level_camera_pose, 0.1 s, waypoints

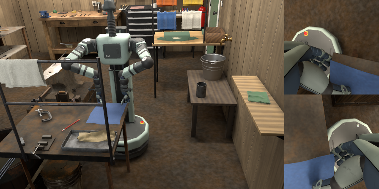R -383 1016 1740, 28 76 -59, -32 65 68, 54, tips 13 4 104, 17 70 105, 4 70 105, -11 70 102. L -190 1016 1717, -38 77 -51, -46 -64 -62, 54, tips 13 -4 105, 17 -67 105, 3 -73 105, -11 -70 102. Base. Camera 1724, -2 47 88, 100 4 0
R404754685528576441468565568054t500500500i500500500m500500500r500500500 L453754679462577449454436438054t500500500i500500500m500500500r500500500 B500500500

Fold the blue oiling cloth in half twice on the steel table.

R404754685529573439468568566046t500506500i500497500m500498500r500498500 L452754680461575447455434440053i500498500m500505500r500502500
